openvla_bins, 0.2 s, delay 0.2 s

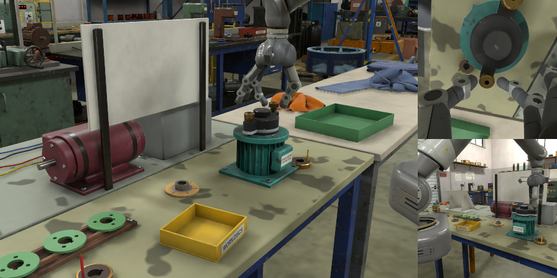R 190 -115 1284, -1 95 31, -90 -14 40, 34, tips 0 -30 176, 30 98 174, 0 28 179, -30 99 174. Camera 495, 1 -95 -31

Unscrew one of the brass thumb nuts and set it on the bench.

129 127 128 128 205 153 62 128 128 128 128 134 124 128 128 128 128 133 124
